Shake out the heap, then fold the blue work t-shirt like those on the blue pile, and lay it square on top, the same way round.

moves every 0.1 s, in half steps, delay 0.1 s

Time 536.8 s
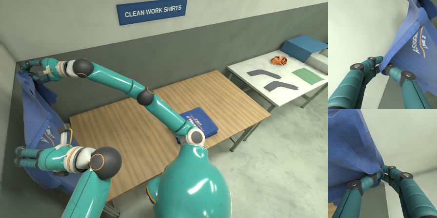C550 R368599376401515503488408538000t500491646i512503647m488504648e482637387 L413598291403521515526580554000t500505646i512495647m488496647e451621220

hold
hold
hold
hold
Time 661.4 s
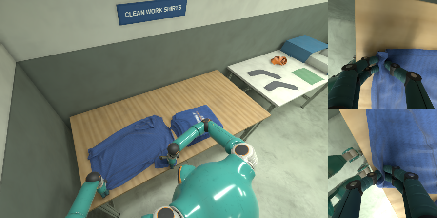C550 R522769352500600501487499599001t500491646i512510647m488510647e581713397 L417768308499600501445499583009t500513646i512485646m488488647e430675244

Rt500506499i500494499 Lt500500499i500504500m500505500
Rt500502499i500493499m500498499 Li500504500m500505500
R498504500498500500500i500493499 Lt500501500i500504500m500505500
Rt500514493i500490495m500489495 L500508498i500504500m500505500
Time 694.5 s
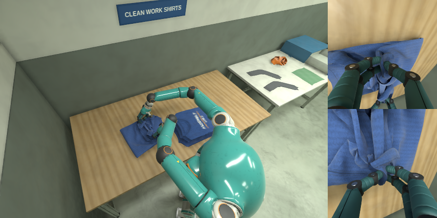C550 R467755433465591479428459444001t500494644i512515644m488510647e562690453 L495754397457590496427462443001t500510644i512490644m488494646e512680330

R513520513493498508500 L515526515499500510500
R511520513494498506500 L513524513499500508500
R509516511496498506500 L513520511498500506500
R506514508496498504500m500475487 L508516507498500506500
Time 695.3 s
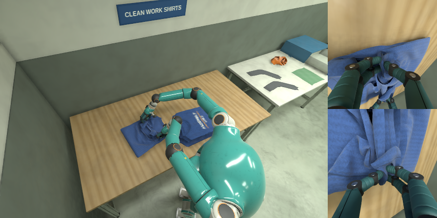C550 R470761437458586472433450445001t500494644i512515644m488510647e568694455 L499762400449586494431455444001t500510644i512491644m488494646e521686335

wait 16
Rt500523486i500487495m500477488 Lt500477486i500515493m500519490
Rt500509494i500495499m500489494 Lt500489493i500505497m500507495
Rt500489500i500505501m500507498 Lt500507499i500491501m500490499
Rt500480501i500510502m500515499 Lt500516501i500484502m500481500
Rt500478502i500511502m500517500 Lt500518502i500483502m500480501
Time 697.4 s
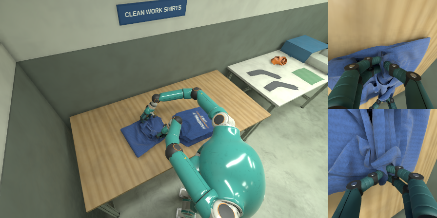C550 R470761437458586472433450445007t500490644i512516645m488512646e568694455 L499762400449586494431455444007t500513643i512487645m488490645e521686335

Rt500485502 Lt500513502i500489502m500486502
Rt500495500m500505500 Lt500504501i500496501m500495501
Ri500501500
Rt500501500m500499500 Lt500499500m500501500
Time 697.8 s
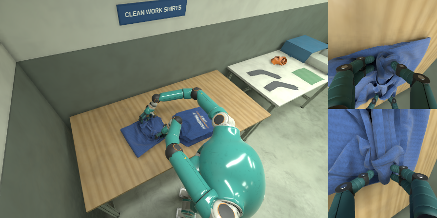C550 R470761437458586472433450445036t500473645i512526647m488526646e568694455 L499762400449586494431455444036t500527646i512474647m488474647e521686335

hold
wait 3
R500498500502500498500 L502498502
R502496502504500496500 L504498502502500498500
R504494504504500496500 L504496504504500496500
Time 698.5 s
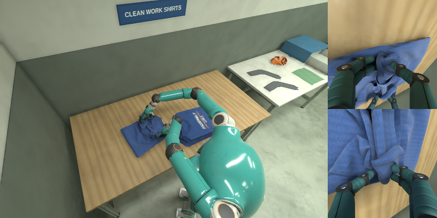C550 R470760437459587473432452444035t500473646i512526646m488525647e567694455 L500761401449586494431455443035t500527646i512474647m488474647e521686335

R506492506506500494500 L504492504504498494500
R508492505505500492500 L508490505506500494500
R510490507507500492500 L510490505506500494500
R511488509507500492500 L512488507507500492500
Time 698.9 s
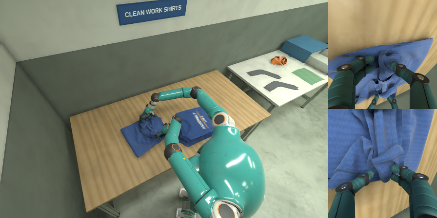C550 R472758438464591477430458442035t500473646i512526646m488525647e567691455 L501760402453588497429461441035t500527646i512474647m488474647e519684334

R513486509507500490500 L517488509509502491500
R515488511509500489500 L519488509511502491500
R515486511509500489500 L518486507511500491500
R519484511509500487500 L514484507511500491500
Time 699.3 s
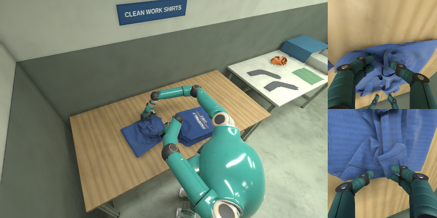C550 R475755441471594483427467440035t500473646i512526646m488525647e566688455 L505757404459591505426470439035t500527646i512474647m488474647e515682332

R519480511509500489500 L510482503509502489500
R519476511507502490500 L506478500507502490500
R521470511507502490500 L502474496505502490500
R523464511507502490500 L500470494503500490500
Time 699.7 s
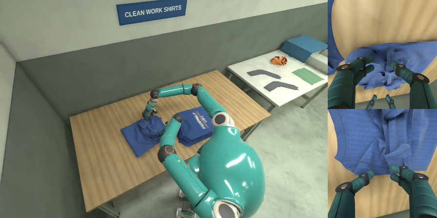C550 R480750443479597489424477439035t500473646i512526646m488525647e566684455 L507752404466593511424480439035t500527646i512474647m488474647e510679328

R523460511507502490500e504468504 L499466490501500488500
R523454511507502490500 L501462486501502488500
R523452509507502492500 L501460484501502490500
R523452509507502492500 L499460484501502492500
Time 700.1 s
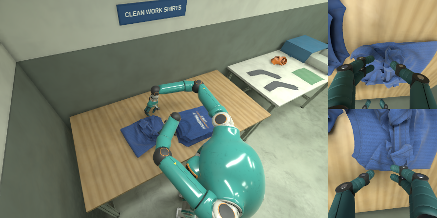C550 R485740445485599495422486439035t500473646i512526646m488525647e568677456 L507744401474596513422487439035t500527646i512474647m488474647e504675324

R520458507505502492500 L501466486501500492500
R514468505504502494500 L499476490502500494500
R508480503 L500484494
R504490502502500498500 L500492496500500498500
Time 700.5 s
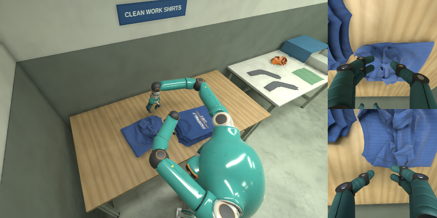C550 R488733447490599498421491440035t500473646i512526646m488525647e569674456 L507738399478597514421491439035t500527646i512474647m488474647e501672320

hold
hold
hold
R512502507500504500500t500493500i500507500m500507500
R531502514500510500500t500485500i500515500m500515500
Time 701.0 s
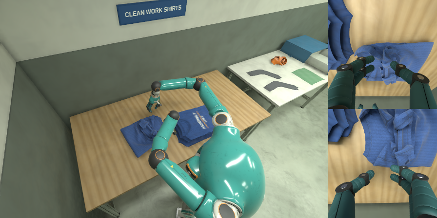C550 R489733447490600499421492440035t500473646i512526646m488526647e570673457 L508738399479597514421491439035t500527646i512474647m488474647e501672320

R552502523498518498500t500478500i500522500m500523500
R568502530498522496500t500474500i500526500m500527500
R582504535498528496500t500473500i500526500m500528500
R592506536500532496500t500477500i500521500m500520500
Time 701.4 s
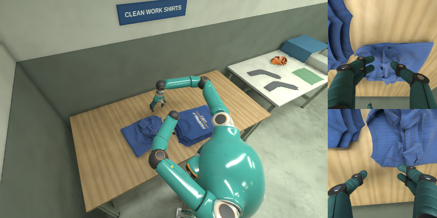C550 R501733452492600500413493452085t500448646i512550647m488551647e583669459 L508738399479597514421491439035t500527646i512474647m488474647e501672320

R598506536498532496500i500516499m500515499
R598506534498532494500t500493499
R596506532498532494500t500497499
R596506532498534496500
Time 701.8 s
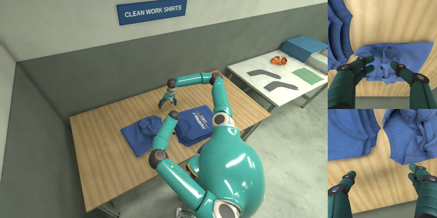C550 R522735460495600500403495475123t500430646i512569647m488569647e601659457 L508738399479597514421491439035t500527646i512474647m488474647e501672320

R598506530498534496500t500499500
R598506528498532494500
R598506526498532494500
R596506526500532496500e550458467
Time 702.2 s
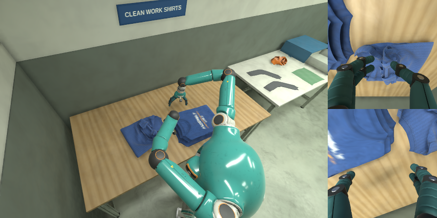C550 R544736466498600500400498500125t500428646i512570646m488570646e614646450 L508738399479597514421491439035t500527646i512474647m488474647e501672320

R596508526500534496500
R596508522498536498500
R597508518498536498500
R597506514500536500500
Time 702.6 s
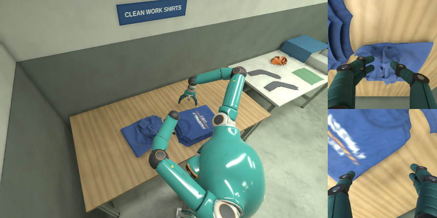C550 R565737471500600499403500526125t500428646i512570646m488570646e624638442 L508738399479597514421491439035t500527646i512474647m488474647e501672320

R601508508500536500500
R600508504500536500500
R600508500500536500500
R600508494500536500500
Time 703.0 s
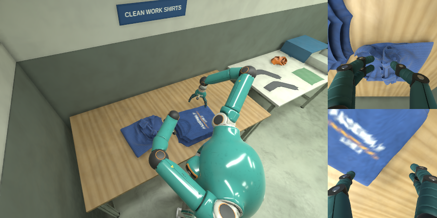C550 R587739472500600500414500551125t500428646i512570646m488570646e631631432 L508738399479597514421491439035t500527646i512474647m488474647e501672320

R602510490500536500500
R599510488500536498500
R591508486498532500500e487470477
R581508487498528500500e447458491
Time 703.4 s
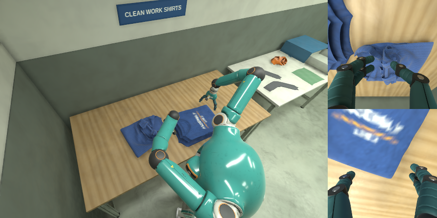C550 R609741469499600500431500572125t500428646i512570646m488570646e633626425 L508738399479597514421491439035t500527646i512474647m488474647e501672320

R579506489500528498500e444466500
R577506487502528498500e466482502
R569506488502524500500e488492501
R553506489500518500500
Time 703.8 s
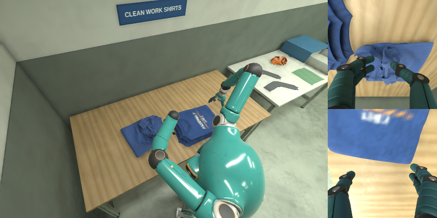C550 R626742466500600500447500585125t500428646i512570646m488570646e626621425 L507738399479597514421491439035t500527646i512474647m488474647e501671320

R534504492498512500500
R514502497
hold
hold
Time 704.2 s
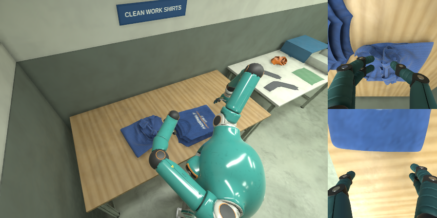C550 R632743465499600500454500589125t500428646i512570646m488570646e627621425 L508738399479597514421491439035t500527646i512474647m488474647e501672320

hold
R500508498500502500500
R498518498
R498530500500504500500
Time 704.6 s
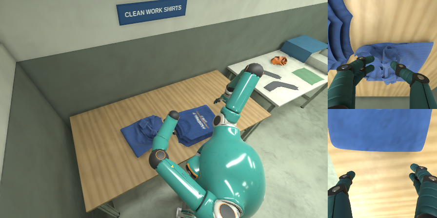C550 R632745465500600500454500589125t500428646i512570646m488570646e627622426 L508738399479597514421491439035t500527646i512474647m488474647e501672320

R496540500500504500500e507524522
R494546498500504500500e509530523
R492548495500506500500e506530528
R490548493500508500500e504530528
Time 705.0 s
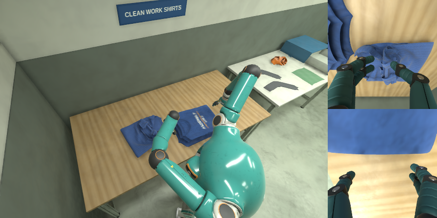C550 R631754464500600499458500591125t500428646i512570646m488570646e629628431 L508738399479597514421491439035t500527646i512474647m488474647e501672320

R486546493500506500500e500530528
R483540491e494524524
R481530489e489518521
R481522491e489512517
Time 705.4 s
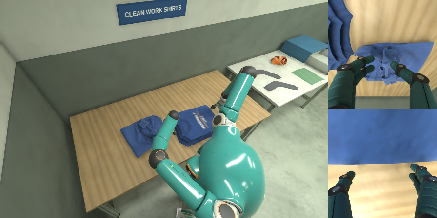C550 R628763462500600499460500592125t500428646i512571646m488570646e628634437 L508738399479597514421491439035t500527646i512474647m488474647e501672320

R486516493e493508512
R490508495e496504506
R492502495i500499501e496500502
R492500495500500498500e494498500
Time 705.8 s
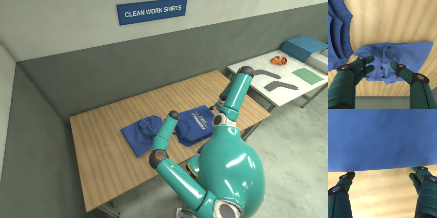C550 R625765461499600500460500592125t500428646i512572646m488570646e627635438 L508738399479597514421491439035t500527646i512474647m488474647e501672320

R490500495e492498502
R488500493e488498505
R485502491i500497501
R485502491
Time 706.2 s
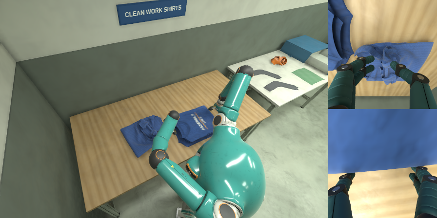C550 R623765460500600500461500592125t500428646i512572646m488570646e625634439 L508738399479597514421491439035t500527646i512474647m488474647e501672320

R483500491
R483500491
R485502491i500498501
R485500491
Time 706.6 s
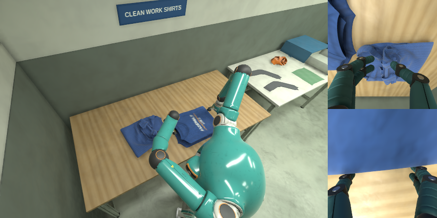C550 R619765458500600500461500592125t500428646i512571647m488570646e622634440 L508738399479597514421491439035t500527646i512474647m488474647e501672320

R483500491
R483500491i500498501
R483500491
R486500493
